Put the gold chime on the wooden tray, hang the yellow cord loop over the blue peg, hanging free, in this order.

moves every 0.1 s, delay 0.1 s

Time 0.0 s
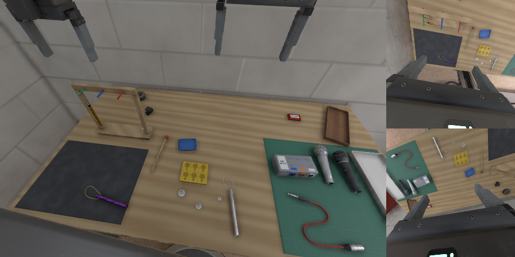C549 R526537328500600500402500520110e556466260 L427546345500600500598500480110e395477289

hold
B500500503
B500500512
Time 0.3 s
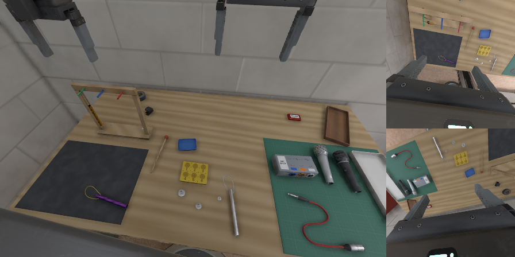C549 R526537328500600500402500520110e556466260 L427546345500600500598500480110e395477289

B500500524
L498500499 B500500536
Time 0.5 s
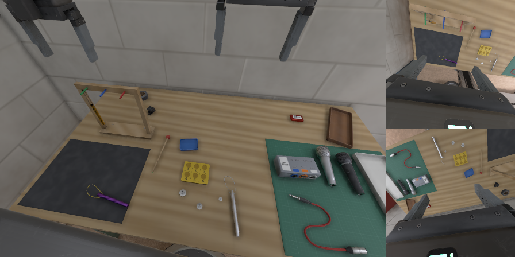C549 R526537328500600500402500520110e556466260 L427546345500600500598500480110e395477289

B500500547
R497500500 B500500556
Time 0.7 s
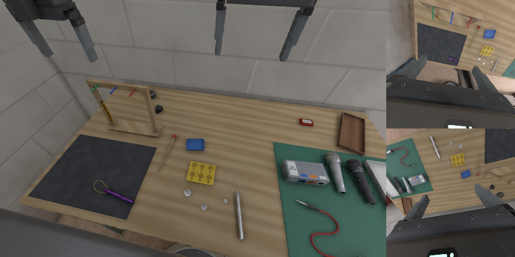C549 R526537328500600500402500520110e556466260 L427546345500600500598500480110e395477289

B500500564
L499500499 B500500569
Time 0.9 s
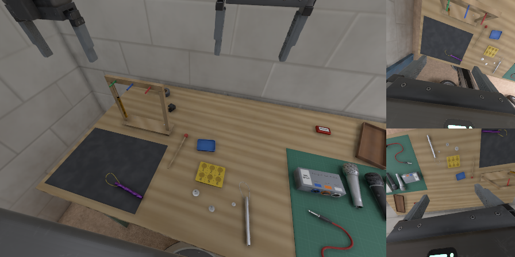C549 R525537328500600500402500520110e556466260 L427546345500600500598500480110e395477289

R500499499 B500500574
B500500576
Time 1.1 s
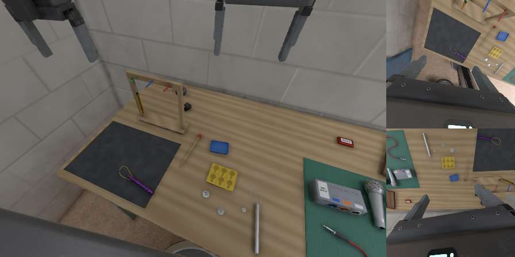C549 R525537328500600500402500520110e556466260 L427546345500600500598500480110e395477289

B500500576
B500500575
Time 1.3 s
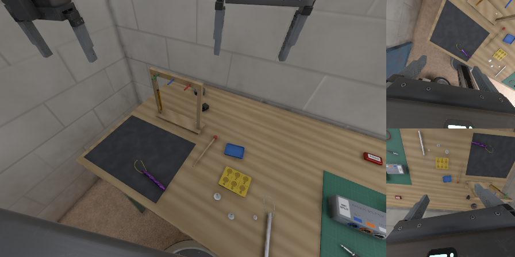C549 R525537328500600500402500520110e556466260 L427546345500600500598500480110e395477289

B500500573
B500500567
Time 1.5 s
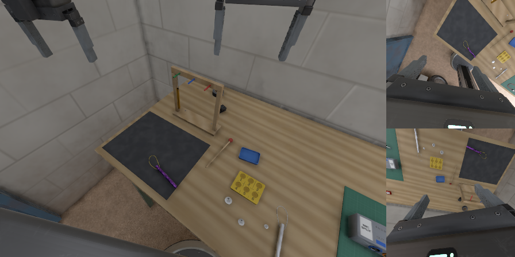C549 R525537328500600500402500520110e556466260 L427546345500600500598500480110e395477289

B500500558
L501499500 B500500549
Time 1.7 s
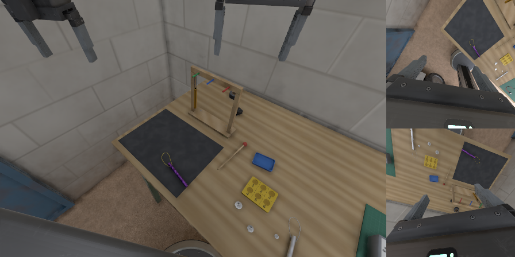C549 R525537328500600500402500520110e556466260 L427546345500600500598500480110e395477289

R502500500 B500500539
B500500529
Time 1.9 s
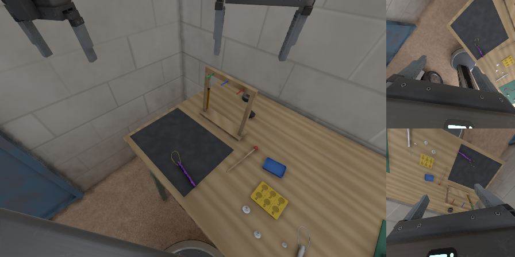C549 R525537328500600500402500520110e556466260 L427546345500600500598500480110e395477289

L502500500 B500500517
R502500499 L503500501
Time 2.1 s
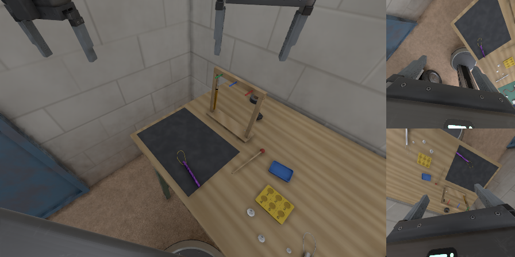C549 R525537328500600500402500520110e556466260 L427546345500600500598500480110e395477289

hold
R502500500
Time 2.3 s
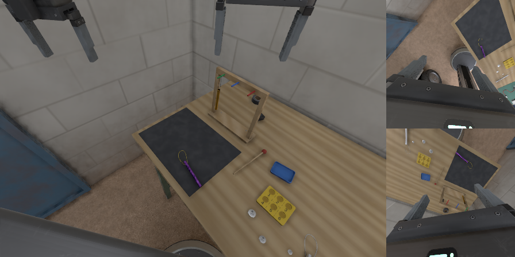C549 R526537328500600500402500520110e556466260 L427546345500600500598500480110e395477290

hold
hold
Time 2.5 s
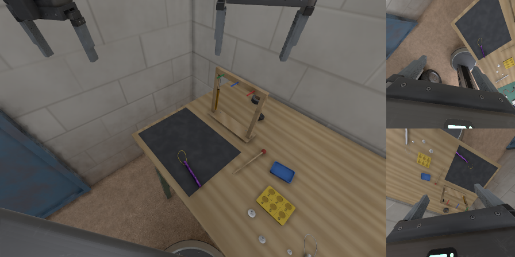C549 R526537328500600500402500520110e556466260 L427546345500600500598500480110e395477289

hold
R494506501502501502460
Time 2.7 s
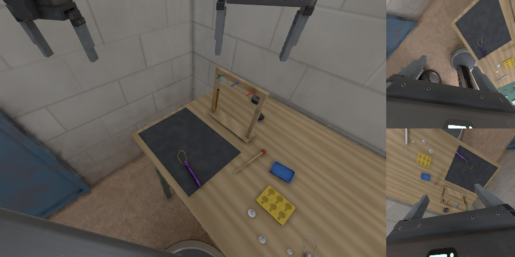C549 R526537328500600500402500520110e556466260 L427546345500600500598500480110e396477290

R488515504504503503460
R485528512507504503460
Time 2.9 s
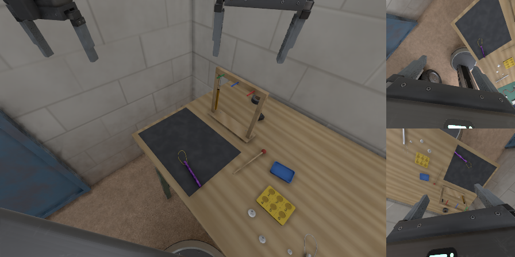C549 R523540329498600503403497522102e557466261 L427546345500600500598500480110e395477290

R485539520511505502460e502509520
R488545526513505500460e502514527
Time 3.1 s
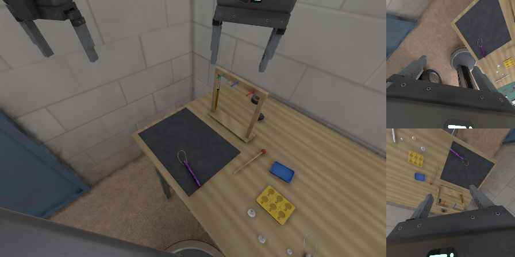C549 R520548333497599510404494526073e558468265 L427546345500600500598500480110e395477290

R493546529514504497463e498517530
R497547531515503496500e493521532
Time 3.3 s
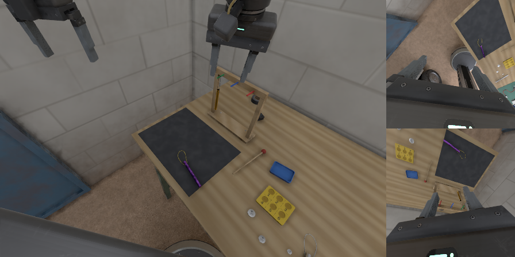C549 R518558339499598520404493528044e557472271 L427546345500600500598500480110e395477289

R500547532515502495500e490523531
R501545532515502495500e488526532
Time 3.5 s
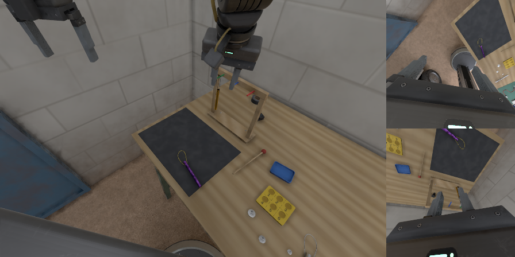C549 R518568346503595530404493529036e555476278 L427546345500600500598500480110e395477289

R502544533515502495500e488530534
R503545534515502494500e490536537
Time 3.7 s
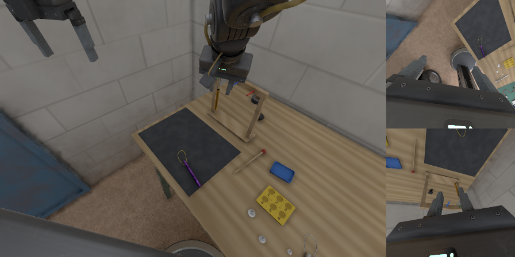C549 R518577353506591540405494530036e553483286 L427546345500600500598500480110e395477290

R504544534515501493500e493543539
R503545534515501493500e494550540
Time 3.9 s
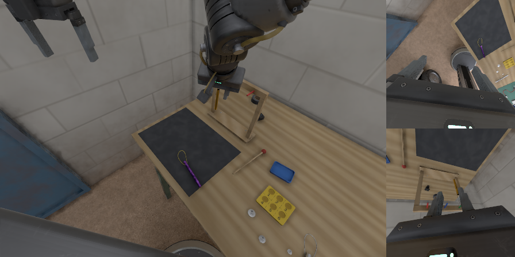C549 R519587360511586549405495530036e552491294 L427546345500600500598500480110e395477290

R504544533515501494500e495554537
R505543533515501494500e495558534
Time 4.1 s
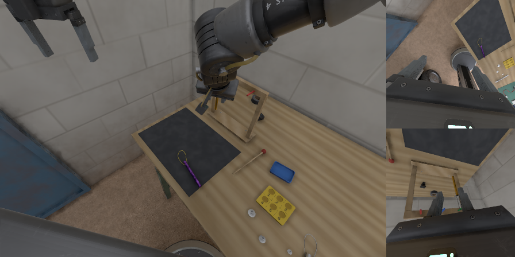C549 R519596367515580557405496530036e551503302 L427546345500600500598500480110e395477289

R505543533515501493500e495563531
R505543533515501493500e495568527
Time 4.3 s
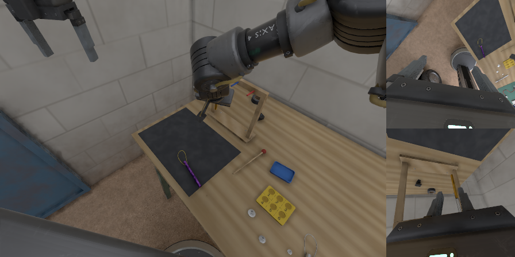C549 R520605374519573565405497531036e550516308 L427546345500600500598500480110e395477290

R505541531515500493500e496565520
R505532524512500494500e496551512
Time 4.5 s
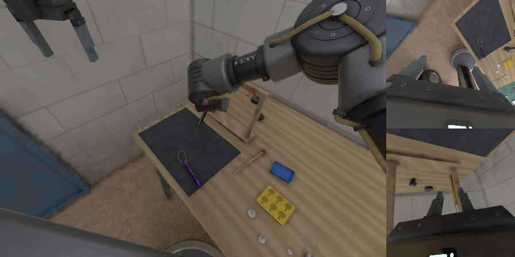C549 R521614381523565572405499531036e549529313 L427546345500600500598500480110e395477289

R503522516508500496500e496534506
R502510508504500498500e500519503
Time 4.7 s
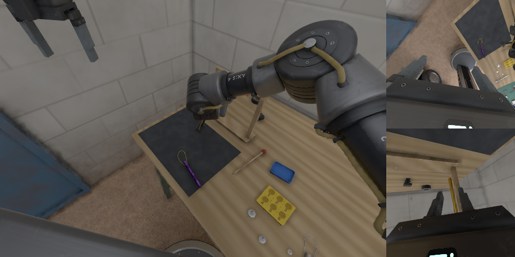C549 R522619384525560576405500531036e548537314 L427546345500600500598500480110e395477289

R502504503502500499500e504511502
Re503504501
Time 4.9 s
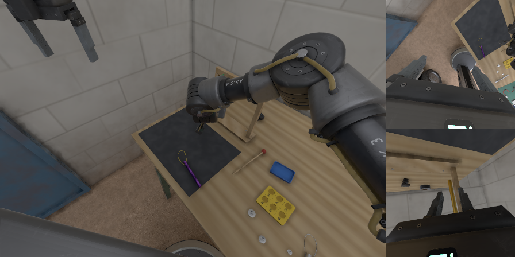C549 R522620386525559577405500531036e549540315 L427546345500600500598500480110e396477290

hold
hold
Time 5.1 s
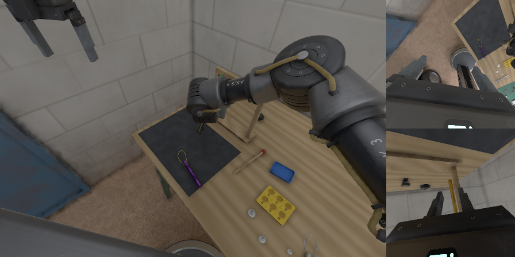C549 R522620386525559577405500531036e549540315 L427546345500600500598500480110e395477289

hold
R500500502
R501501505
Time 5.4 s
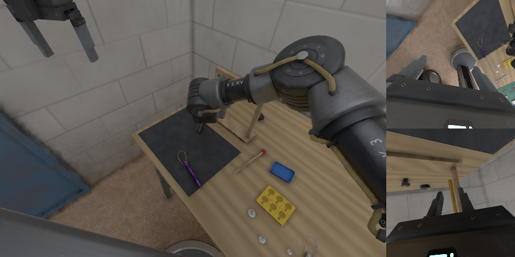C549 R522620386525559577405500531036e549540315 L427546345500600500598500480110e395477289

R503502510
R505503514
